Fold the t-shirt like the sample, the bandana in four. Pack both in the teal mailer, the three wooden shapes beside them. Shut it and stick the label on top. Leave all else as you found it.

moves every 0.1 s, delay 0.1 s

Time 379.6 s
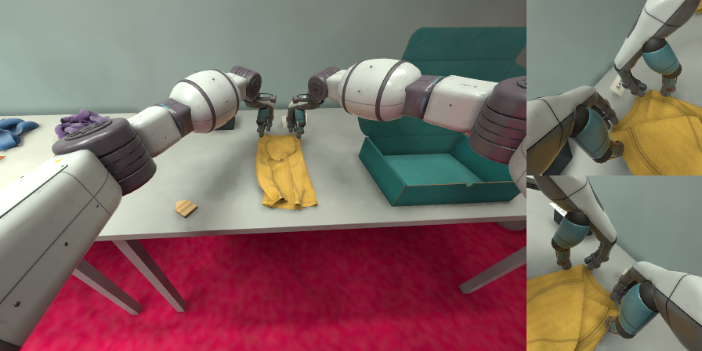C542 R533612441500600498466502594036t521530653i530586655m506586654e603539323 L501612443499600498462498408036t521470653i530414654m506414655e433556321 E495542

L500503500
hold
hold
hold
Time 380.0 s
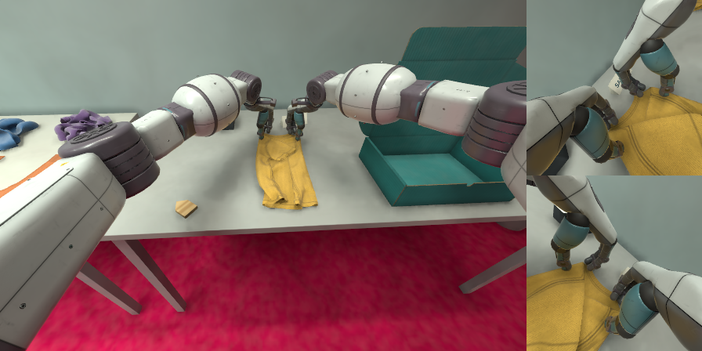C542 R533614442500600498466502594036t521530653i530586655m506586654e603539323 L501614443499600499462498408036t521470653i530414654m506414655e433557322 E495542

hold
R500501500 L500501500
R500502500 L500502500
R500503500 L500503500
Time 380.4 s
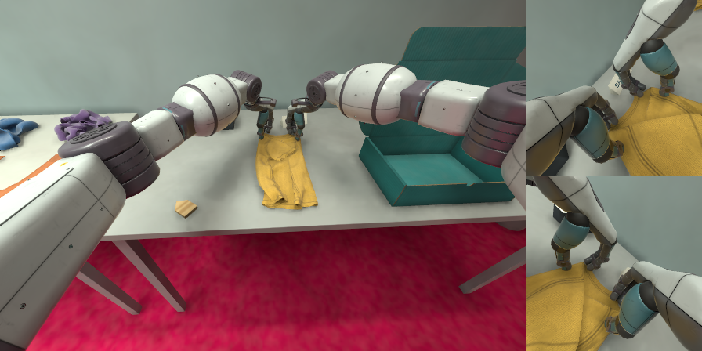C542 R533614442500600498466502594036t521530653i530586655m506586654e603540323 L501614443499600499462498408036t521470653i530414654m506414655e433557321 E495542

R500504500 L500504500
R500504500 L500504500
R500504500 L500504500
R500503500 L500503500
